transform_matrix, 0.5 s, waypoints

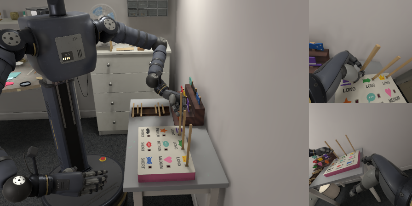R 545 -212 126, -39 80 -46, 88 47 8, 96, tips 15 -12 123, 21 106 124, 4 106 125, -13 107 122, -28 104 102. L 541 271 154, 64 -50 -58, -60 -80 2, 0, tips 15 -38 124, 17 -57 125, 7 -45 63, -10 -43 56, -22 -42 51. Base. Camera 1164 -497 719, -64 62 -46, 70 71 -1
right matrix: -0.283 0.877 -0.389 0.545 0.372 0.474 0.798 -0.212 0.884 0.081 -0.460 0.126; gripper: 0.096; thumb: 0.015 -0.012 0.123; index: 0.021 0.106 0.124; middle: 0.004 0.106 0.125; ring: -0.013 0.107 0.122; little: -0.028 0.104 0.102
left matrix: 0.472 -0.601 0.645 0.541 -0.335 -0.799 -0.500 0.271 0.815 0.020 -0.579 0.154; gripper: 0.000; thumb: 0.015 -0.038 0.124; index: 0.017 -0.057 0.125; middle: 0.007 -0.045 0.063; ring: -0.010 -0.043 0.056; little: -0.022 -0.042 0.051
base: 0.000 0.000 0.000

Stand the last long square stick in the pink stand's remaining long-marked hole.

right matrix: -0.280 0.878 -0.389 0.544 0.373 0.473 0.798 -0.210 0.884 0.079 -0.460 0.126
left matrix: 0.474 -0.599 0.645 0.541 -0.333 -0.800 -0.499 0.271 0.815 0.022 -0.579 0.146; thumb: 0.018 -0.049 0.121; index: 0.018 -0.047 0.121; ring: -0.010 -0.044 0.056
